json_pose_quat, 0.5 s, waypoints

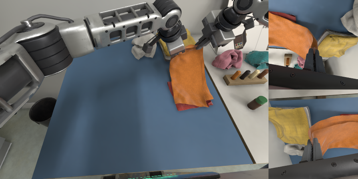R 539 -308 212, 35 14 -93, -91 -17 -37, 3. L 517 -205 208, 32 -43 -84, 95 15 28, 3. Base. Head -5 55. Camera 112 -6 545, 57 -5 -82, -9 -100 0
{"right": {"position": [0.539, -0.308, 0.212], "rotation": [0.170, -0.760, 0.621, -0.092], "gripper": 0.003}, "left": {"position": [0.517, -0.205, 0.208], "rotation": [0.273, 0.649, 0.708, -0.054], "gripper": 0.003}, "base": [0.000, 0.000, 0.000], "head": [-0.088, 0.959]}

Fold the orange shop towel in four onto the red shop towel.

{"right": {"position": [0.542, -0.310, 0.211], "rotation": [0.169, -0.765, 0.614, -0.099], "gripper": 0.002}, "left": {"position": [0.517, -0.204, 0.208], "rotation": [0.273, 0.642, 0.714, -0.055]}}
